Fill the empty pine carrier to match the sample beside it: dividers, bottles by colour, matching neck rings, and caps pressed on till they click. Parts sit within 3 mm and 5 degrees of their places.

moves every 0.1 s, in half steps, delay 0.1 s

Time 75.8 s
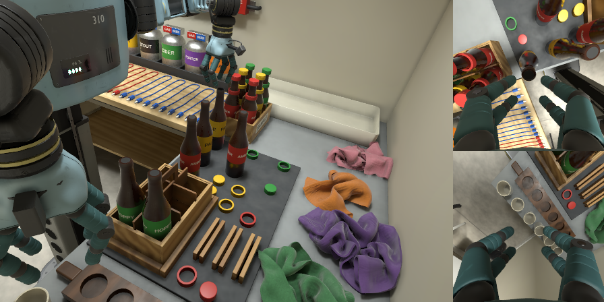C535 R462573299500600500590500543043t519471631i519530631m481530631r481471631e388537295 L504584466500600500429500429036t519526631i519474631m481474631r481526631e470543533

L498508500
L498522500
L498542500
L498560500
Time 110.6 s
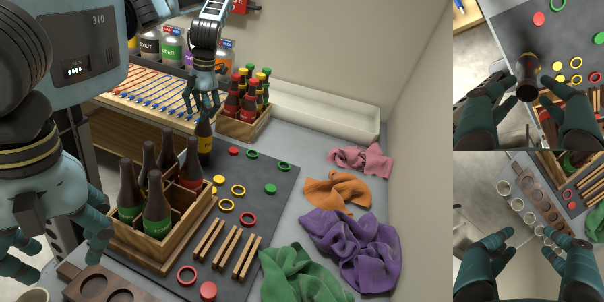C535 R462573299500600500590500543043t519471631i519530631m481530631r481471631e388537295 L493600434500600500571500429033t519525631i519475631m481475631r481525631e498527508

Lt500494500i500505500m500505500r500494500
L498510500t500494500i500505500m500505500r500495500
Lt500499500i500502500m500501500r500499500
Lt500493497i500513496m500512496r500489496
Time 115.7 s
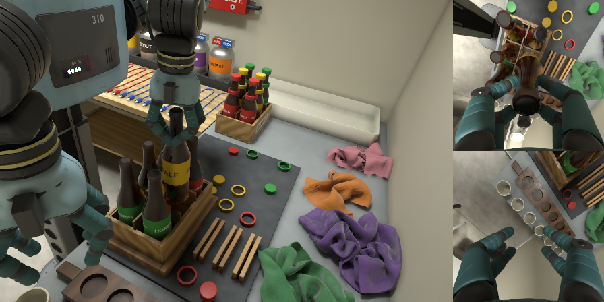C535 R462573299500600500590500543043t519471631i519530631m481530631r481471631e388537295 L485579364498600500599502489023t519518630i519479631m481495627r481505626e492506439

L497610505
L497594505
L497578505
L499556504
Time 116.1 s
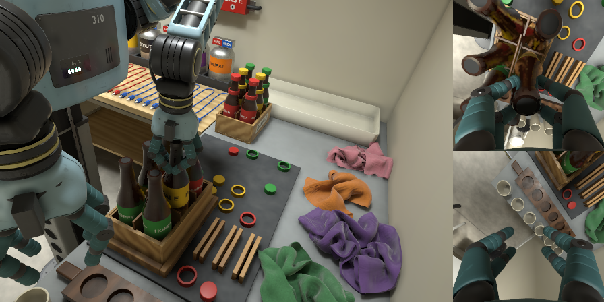C535 R462573299500600500590500543043t519471631i519530631m481530631r481471631e388537295 L484595365498600500599502489023t519518630i519480631m481495627r481505626e494512435

L498538502
L498520502
hold
hold
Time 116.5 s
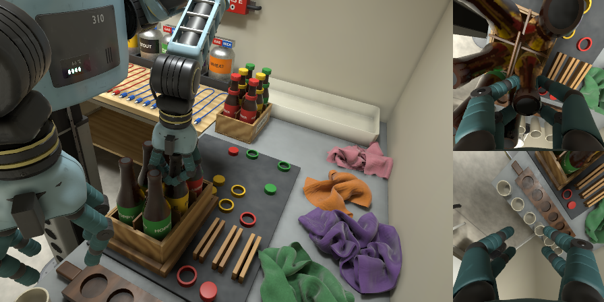C535 R462573299500600500590500543043t519471631i519530631m481530631r481471631e388537295 L484600364498600500599502489023t519518630i519480631m481495627r481505626e494514434

hold
L499498504
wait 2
L498500502
L498502502
L498504502
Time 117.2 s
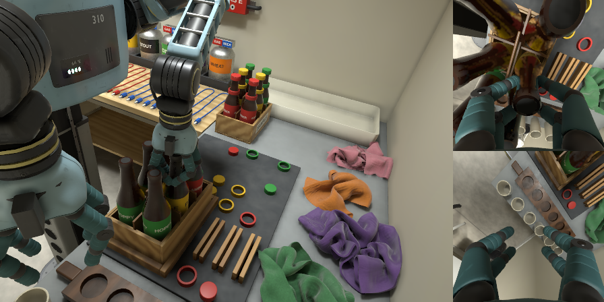C535 R462573299500600500590500543043t519471631i519530631m481530631r481471631e388537295 L484601364498600500599502489023t519518630i519480631m481495627r481505626e494514434

L499506504t500486495i500524489m500511494r500489494
Lt500495498i500509497m500504498r500496498
Lt500501500i500499500m500499500r500501500
L500502502t500503500i500497500m500497500r500503500
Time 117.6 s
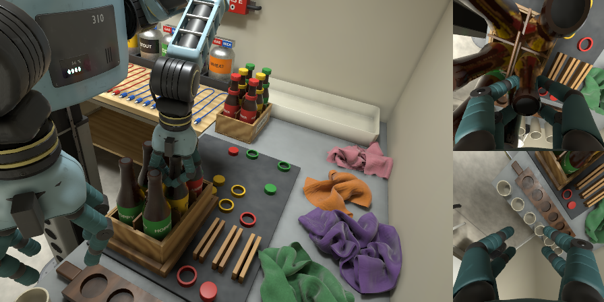C535 R462573299500600500590500543043t519471631i519530631m481530631r481471631e388537295 L484601365498600500599502489025t519519630i519478631m481494627r481506627e494514434

L500502502t500505500i500495500m500495500r500505500
Lt500507501i500494500m500487503r500513503
Lt500505501m500486504r500514504
Lt500502500i500500499m500487503r500513503
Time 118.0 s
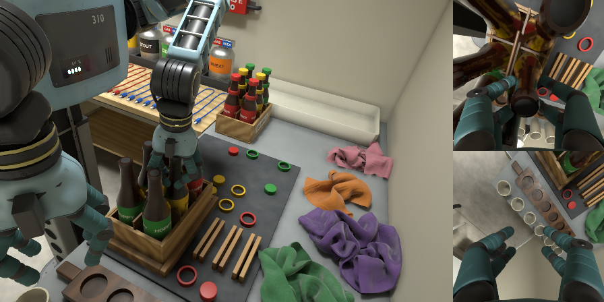C535 R462573299500600500590500543043t519471631i519530631m481530631r481471631e388537295 L484602364498600500599502489037t519526631i519473631m481484629r481516629e494514434

Li500502500m500492502r500508502
Lm500495501r500505501
hold
hold
L498478502
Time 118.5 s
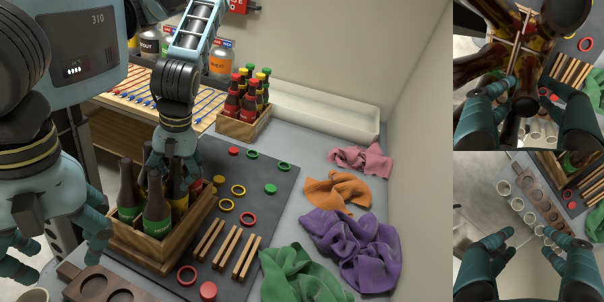C535 R462573299500600500590500543043t519471631i519530631m481530631r481471631e388537295 L484602365498600500599502489035t519526631i519474631m481476631r481524631e494514434

L498454502t500504500i500496500m500495500r500505500
L501416504
L505392507
L520388511
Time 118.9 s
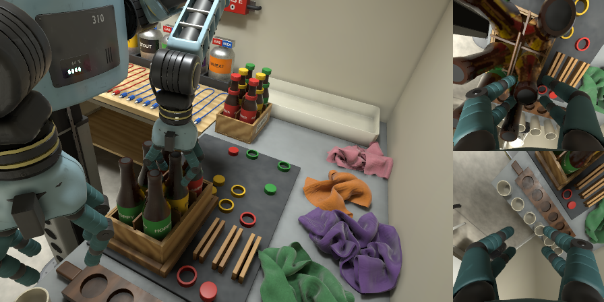C535 R462573299500600500590500543043t519471631i519530631m481530631r481471631e388537295 L484594364498600500599502489041t519529631i519472631m481472631r481528631e494510437

L539404518
L557442523
L567480527500502500500
L577514534500508500500
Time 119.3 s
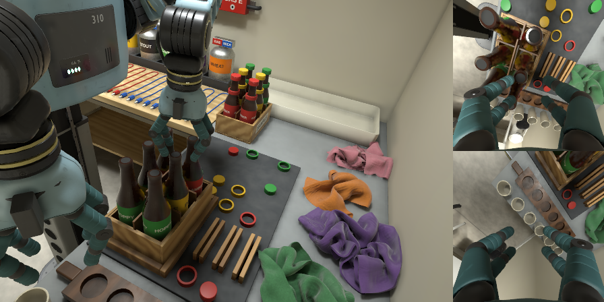C535 R462573299500600500590500543043t519471631i519530631m481530631r481471631e388537295 L490581367498600500599502489043t519529631i519471631m481471631r481529631e495507442

L582534539500518500500
L587548548500530498500
L588554556500540498500e533532541
L586558567500546498500
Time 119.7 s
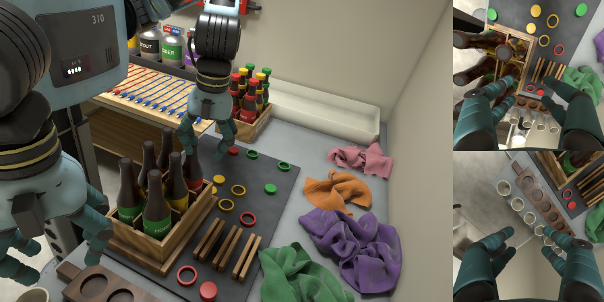C535 R462573299500600500590500543043t519471631i519530631m481530631r481471631e388537295 L503586372498600500598502479043t519530631i519471631m481471631r481529631e500512448

L582560576500550498500
L575562585500552498500
L568560590500552498500
L558558594500550498500
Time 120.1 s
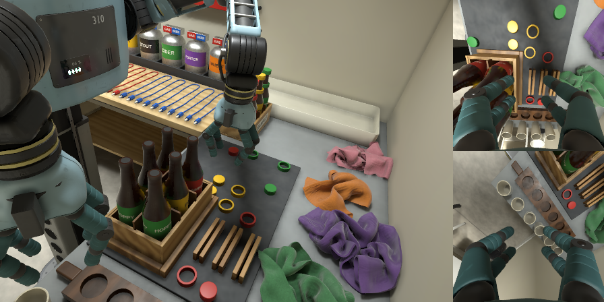C535 R462573299500600500590500543043t519471631i519530631m481530631r481471631e388537295 L516595383498600500589501454043t519530631i519471631m481471631r481529631e505517457

L548556591500546498500
L539566587500546498500
L533580578500548498500
L527598562500550498500
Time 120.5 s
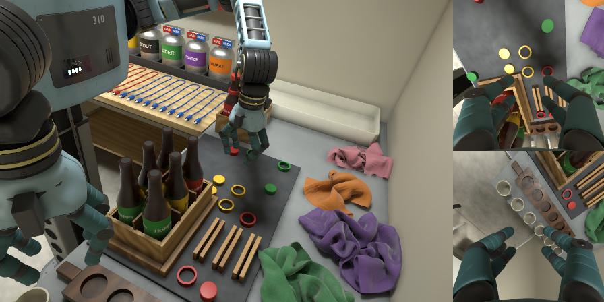C535 R462573299500600500590500543043t519471631i519530631m481530631r481471631e388537295 L524604397499600500575500433043t519530631i519471631m481471631r481529631e508522468

L518612546500548498500e517566519
L509624529500534498500e516576501
L503630518
L499614508500508498500
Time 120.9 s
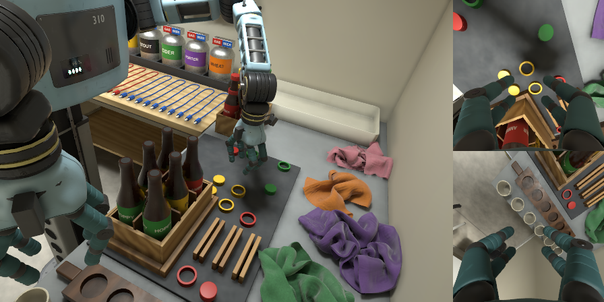C535 R462573299500600500590500543043t519471631i519530631m481530631r481471631e388537295 L527622403499600500557500418043t519530631i519471631m481471631r481529631e511532469

L499592504
L498556500e502540489
L498530502
hold
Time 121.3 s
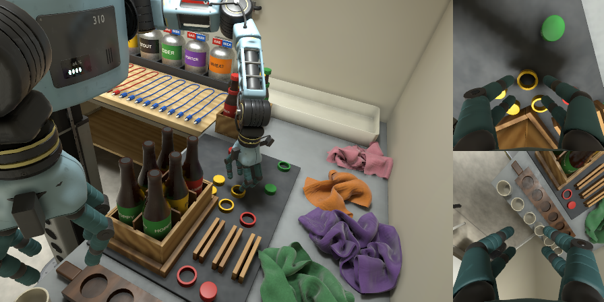C535 R462573299500600500590500543043t519471631i519530631m481530631r481471631e388538295 L527635404500600500555500417043t519530631i519471631m481471631r481529631e512540467

hold
hold
hold
L496508501
L496518501
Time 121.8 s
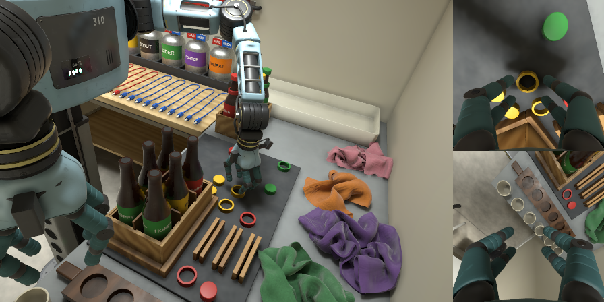C535 R462573299500600500590500543043t519471631i519530631m481530631r481471631e388538295 L527637404500600500555500417043t519530631i519471631m481471631r481529631e512540467

L496530503
L498536502t500496500i500505500m500505500r500495500
L498536502
L498532502t500496500i500505500m500505500
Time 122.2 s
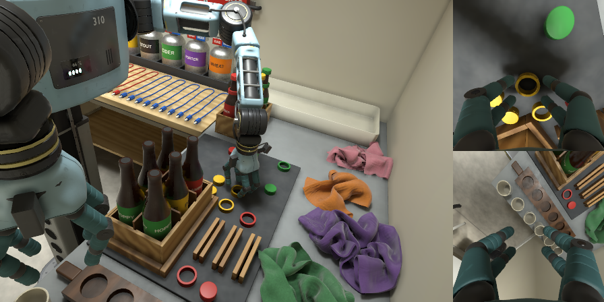C535 R462573299500600500590500543043t519471631i519530631m481530631r481471631e388538295 L526642404500600500555500417037t519527631i519473631m481474631r481527631e512543466

L498522502t500496500i500505500m500505500r500495500
Lt500496500i500505500m500505500r500495500
L498506502t500496500i500505500m500505500
Lt500496500i500505500m500505500r500495500
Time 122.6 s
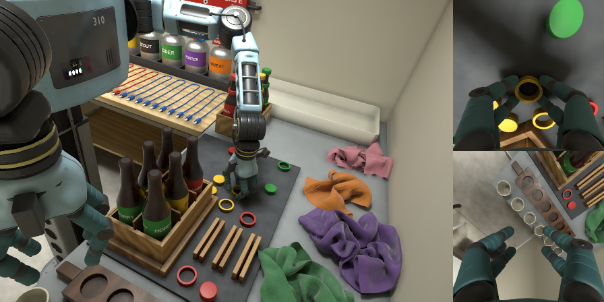C535 R462573299500600500590500543043t519471631i519530631m481530631r481471631e388538295 L526644404500600500555500417028t519522631i519478631m481479631r481522631e512545465

Lt500501500i500501500m500501500r500499500
Lt500497499i500507498m500507498r500493498
Lt500493498i500513496m500513496r500487496
Lt500489497i500517494m500517494r500483494
L498496502
L498478502
L498452502500502500500
L498414502500504500500
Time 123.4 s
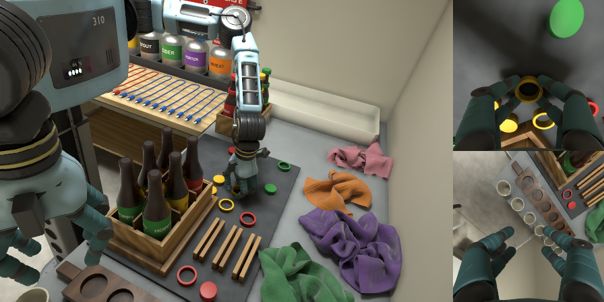C535 R462573299500600500590500543043t519471631i519530631m481530631r481471631e388538295 L526643404500600500555500417024t519521630i519480631m481481631r481520631e512543466

L498382502500506500500
L500360502500508500500
L498350502500508500500e491426532
L496346501500510502500e488426526
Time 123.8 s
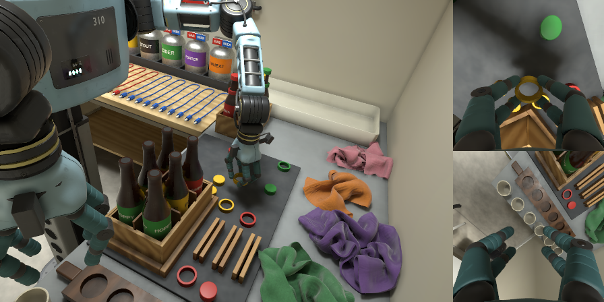C535 R462573299500600500590500543043t519471631i519530631m481530631r481471631e388538295 L526626404501600499553499415024t519521630i519480631m481481631r481520631e511534471

L489346498502510502500
L474350490502510502500
L455356483502510502500
L428372471500510502500
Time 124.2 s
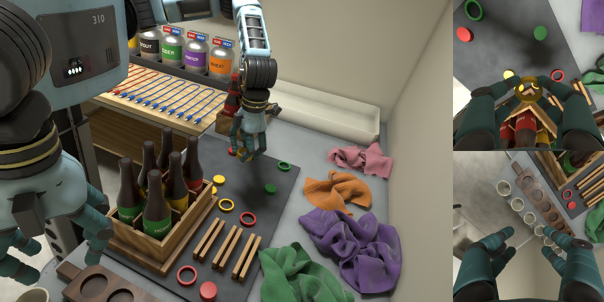C535 R462573299500600500590500543043t519471631i519530631m481530631r481471631e388537295 L525603403501600500549499413024t519521630i519480631m481481631r481520631e509523475

L406390461500510502500
L386416450500510502500
L375436444500508502500
L367454441500508502500
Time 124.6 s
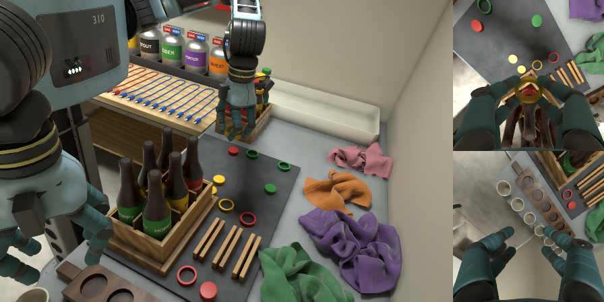C535 R462573299500600500590500543043t519471631i519530631m481530631r481471631e388537295 L511587397500600500544499410024t519521630i519480631m481481631r481520631e506515471

L362464438500510502500e477462425
L358470438500510500500
L358476438500510502500
L360482440500508502500
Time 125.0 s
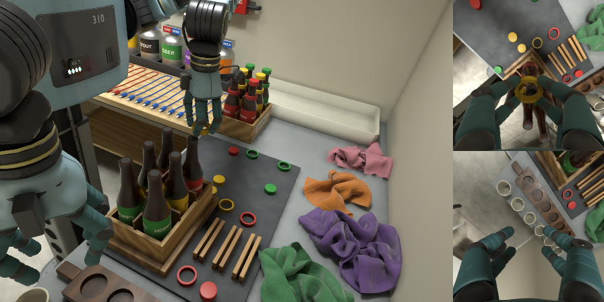C535 R462573299500600500590500543043t519471631i519530631m481530631r481471631e388537295 L491581387501600500540500408024t519521630i519480631m481481631r481520631e502509459

L369492443500508502500
L397506456
L428518471498506502500
L459520487
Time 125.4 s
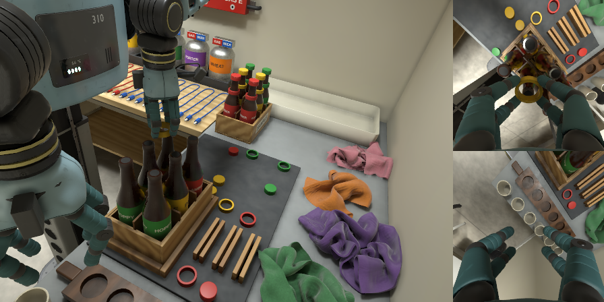C535 R462573299500600500590500543043t519471631i519530631m481530631r481471631e388537295 L472580378501600501536500407024t519521630i519480631m481481631r481520631e498508447

hold
hold
hold
hold
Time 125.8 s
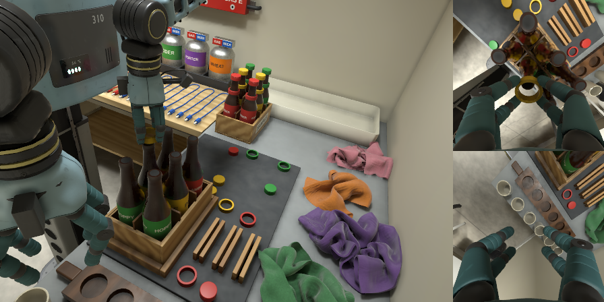C535 R462573299500600500590500543043t519471631i519530631m481530631r481471631e388537295 L469582377500600500535500406024t519521630i519480631m481481631r481520631e497508446

L498504502
L499510504498500502500
L499524504
L499538504
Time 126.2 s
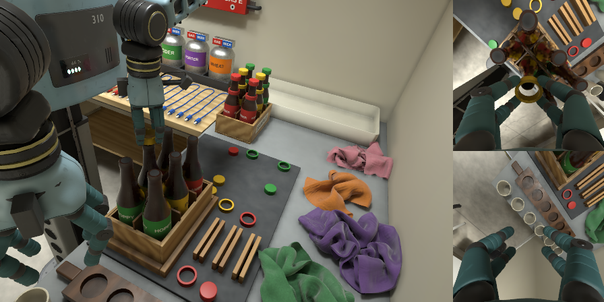C535 R462573299500600500590500543043t519471631i519530631m481530631r481471631e388537295 L469584377499600500535500406024t519521630i519480631m481481631r481520631e498509446

L499552504
L499562504
L498566502
L496566503
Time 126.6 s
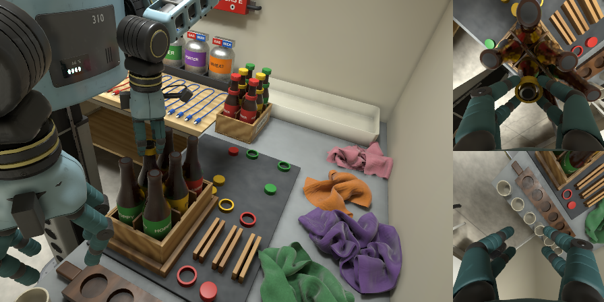C535 R462573299500600500590500543043t519471631i519530631m481530631r481471631e388537295 L469592377498600500535500406024t519521630i519480631m481481631r481520631e499513443

L498558502
L499550504
L499538504
L499530504t499494498i500512496m500511496r500488496
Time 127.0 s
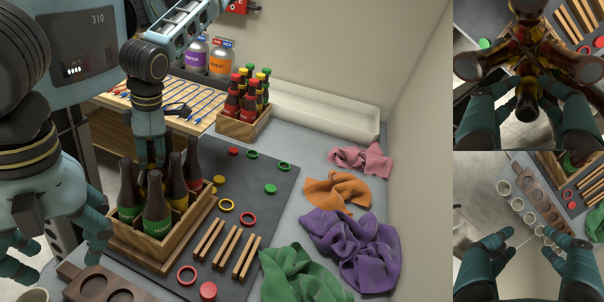C535 R462573299500600500590500543043t519471631i519530631m481530631r481471631e388537295 L469601377498600500535500406024t519521630i519480631m481481631r481520631e499516441

Lt500498499i500504499m500504499r500496499
Lt500501500i500499500m500499500r500501500
Lt500503500i500497500m500497500r500503500
Lt500505500i500495500m500495500r500505500
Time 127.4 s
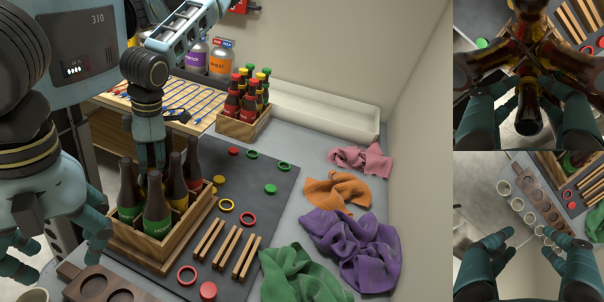C535 R462573299500600500590500543043t519471631i519530631m481530631r481471631e388537295 L468603377499600500535500406028t519522630i519478631m481479631r481522631e499517441

Lt500508500i500492500m500491500r500508500
Lt500505501m500493500
Li500496500m500496500r500504500
hold
